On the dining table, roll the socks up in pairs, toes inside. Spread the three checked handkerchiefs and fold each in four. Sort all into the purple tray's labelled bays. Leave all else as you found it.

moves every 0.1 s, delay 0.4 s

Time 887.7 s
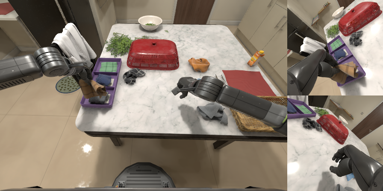C552 R545624350499599511490489599020t515529625i521564626m504565626r487565622l472567610e616582280 L432609358503600501499501400000t516462626i522447626m508448627r487452622l472451609e372550282 E500552

B555500500
B550500500
B542500501
B533500501
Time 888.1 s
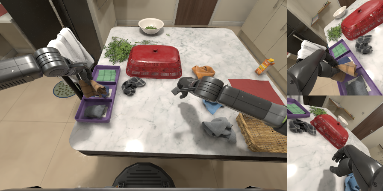C553 R545625349499599511490489599020t515529625i521564626m504565626r487565622l472567610e616581278 L432610357503600500499500400000t516462626i522447626m508448627r487452622l472451609e372550279 E500552

B522500500
B510500500
hold
hold
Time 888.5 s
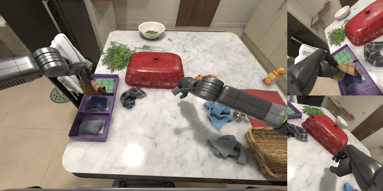C553 R545625348499599510490490599020t515529625i521564626m504565626r487565622l472567610e616581276 L432610356503600500499500400000t516462626i522447626m508448627r487452622l472451609e372550278 E500552

hold
hold
hold
hold
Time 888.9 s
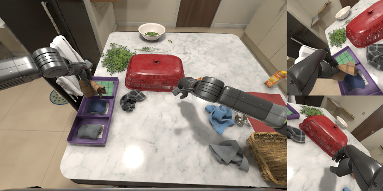C553 R545624348499599511490489599020t515529625i521564626m504565626r487565622l472567610e616581277 L432610356503600500499500400000t516462626i522447626m508448627r487452622l472451609e371550279 E500552

hold
hold
hold
hold
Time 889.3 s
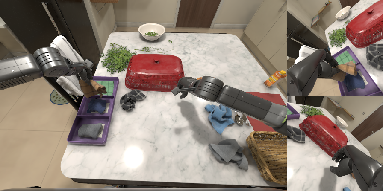C553 R545625348499599510490489599020t515529625i521564626m504565626r487565622l472567610e616581277 L432610357503600500499500400000t516462626i522447626m508448627r487452622l472451609e372550279 E500552

hold
hold
hold
hold
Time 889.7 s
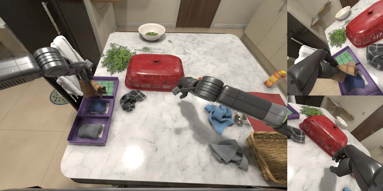C553 R545625349499599511490489599020t515529625i521564626m504565626r487565622l472567610e616581278 L432610357503600500499500400000t516462626i522447626m508448627r487452622l472451609e372550280 E500552

hold
L501501512504500500500
L501503525509500500500
L502505531511500501500
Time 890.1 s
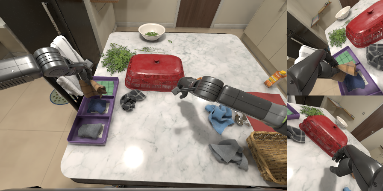C553 R545625349499599511490489599020t515529625i521564626m504565626r487565622l472567610e616581278 L432610357503600500499500400000t516462626i522447626m508448627r487452622l472451609e372550280 E500552

L501506530512500501500
L501506529512500500500
L501506527511500500500
L501507525511500501500
